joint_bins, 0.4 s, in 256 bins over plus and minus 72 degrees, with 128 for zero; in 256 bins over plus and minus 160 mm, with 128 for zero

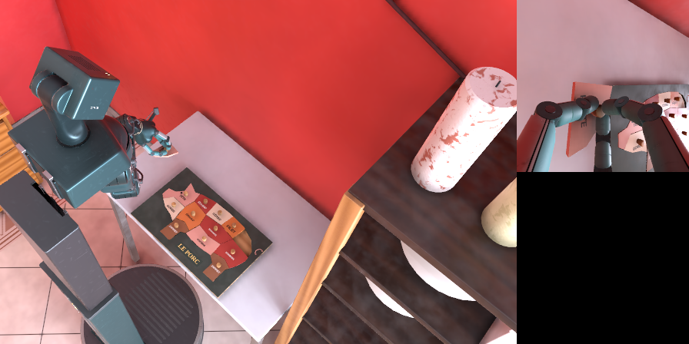R joints -53 16 70 -28 -60 163, 432 249 101, 38 -52 -76, -47 -82 32, 9, tips 0 -15 152, 7 4 149, -14 8 152. Torso joints 836. Base. Camera -202 -645 1736, 42 30 -86, 68 -73 8

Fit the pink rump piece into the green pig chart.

140 106 156 147 134 92 0 128 128 128 128 128 128 128 128 128 128 128 128 128
